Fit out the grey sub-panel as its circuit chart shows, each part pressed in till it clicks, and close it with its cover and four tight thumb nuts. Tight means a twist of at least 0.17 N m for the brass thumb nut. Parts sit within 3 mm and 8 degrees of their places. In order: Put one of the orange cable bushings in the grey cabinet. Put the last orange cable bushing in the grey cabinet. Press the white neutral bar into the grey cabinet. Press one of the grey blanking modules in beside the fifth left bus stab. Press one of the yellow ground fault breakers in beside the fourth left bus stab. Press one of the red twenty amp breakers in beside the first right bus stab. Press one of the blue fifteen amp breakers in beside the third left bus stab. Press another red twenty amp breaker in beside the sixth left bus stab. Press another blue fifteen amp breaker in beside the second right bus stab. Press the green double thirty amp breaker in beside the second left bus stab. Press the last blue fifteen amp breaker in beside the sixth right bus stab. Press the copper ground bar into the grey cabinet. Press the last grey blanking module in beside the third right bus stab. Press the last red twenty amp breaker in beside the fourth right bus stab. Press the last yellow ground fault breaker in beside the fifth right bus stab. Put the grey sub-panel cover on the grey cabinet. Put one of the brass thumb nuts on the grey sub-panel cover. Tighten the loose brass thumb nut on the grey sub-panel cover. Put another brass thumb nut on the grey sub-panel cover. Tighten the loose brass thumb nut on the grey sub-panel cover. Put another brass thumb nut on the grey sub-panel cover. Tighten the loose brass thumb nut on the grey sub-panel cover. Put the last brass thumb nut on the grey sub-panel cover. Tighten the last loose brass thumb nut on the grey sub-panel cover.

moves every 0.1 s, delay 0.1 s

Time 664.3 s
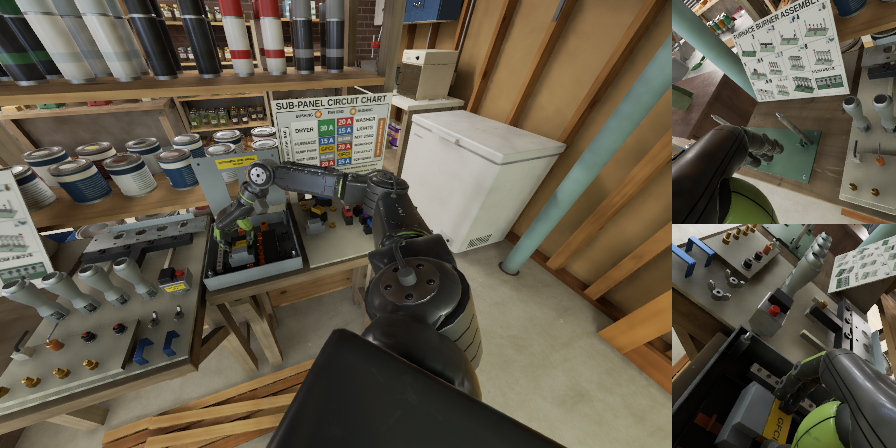C540 R438612362499600500405499470034t515522624i523571625m506571625r490543556l478542551e534567357 L369550265501600500588499452096t515512623i521394624m504394625r487393622l472396602e398537185 E439540

R501502499t502524493i499487497m500488496
R501500499t500508498i500496499m500496499
Rt500499500i500501500m500501500
R501500499t500497500i500503500m500503500
Rt500496500i500505500m500505500
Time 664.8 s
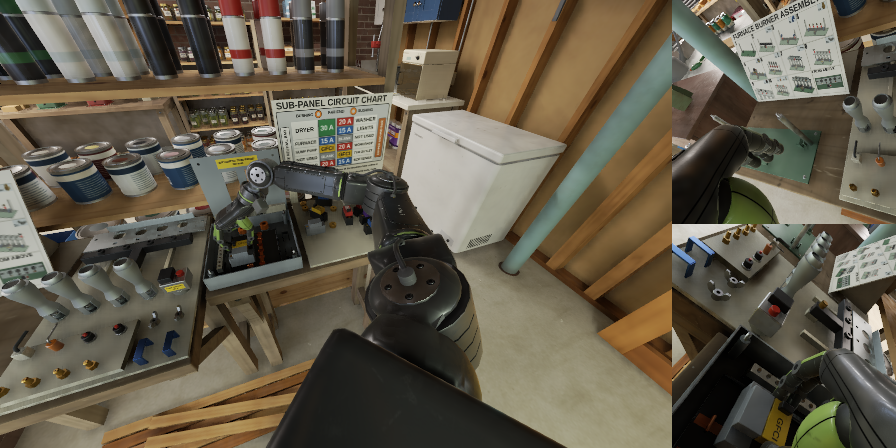C540 R438612362499600500405499470038t515520624i524573625m506573625r490543556l478542551e534567356 L369551265501600500588499452096t515512623i521394624m504394625r487393622l472396602e398537185 E439540

hold
Rt500497500i500501500m500501500r500499502l500499501
R500496499t500498500i500501500m500501500r500498504l500499503
R501483498r501497505l501498506
R504471500500503500500r500499506l501500504
